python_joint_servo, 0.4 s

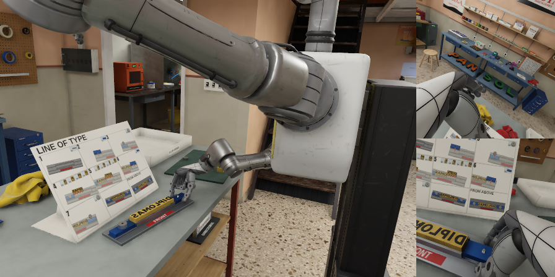R joints 6 39 -53 128 -8 -69 95, 470 -132 29, 14 42 -90, 95 -30 0, 23, tips 14 23 134, 16 78 136, 7 46 76, -11 45 66. L joints 97 72 -51 117 -107 78 -50, 582 101 588, 43 -70 -57, -80 -59 11, 104, tips 9 10 133, 25 -112 135, 6 -113 135, -11 -113 131. Torso joints 837. Base. Camera 59 791 542, 30 -91 -27, -94 -33 4
right.servo_j([0.097, 0.687, -0.924, 2.233, -0.146, -1.209, 1.650])
right.gripper.move(0.023)
right.move_thumb(0.014, 0.023, 0.134)
right.move_index(0.016, 0.078, 0.136)
right.move_middle(0.007, 0.046, 0.076)
right.move_ring(-0.011, 0.045, 0.066)
left.servo_j([1.688, 1.248, -0.887, 2.037, -1.873, 1.366, -0.864])
left.gripper.move(0.104)
left.move_thumb(0.009, 0.010, 0.133)
left.move_index(0.025, -0.112, 0.135)
left.move_middle(0.006, -0.113, 0.135)
left.move_ring(-0.011, -0.113, 0.131)
torso.move(0.837)
base.move(0.000, 0.000, 0.000)

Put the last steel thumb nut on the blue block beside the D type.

right.servo_j([0.131, 0.705, -0.919, 2.304, -0.108, -1.286, 1.650])
right.move_index(0.016, 0.077, 0.136)
right.move_middle(0.007, 0.047, 0.080)
right.move_ring(-0.011, 0.044, 0.071)
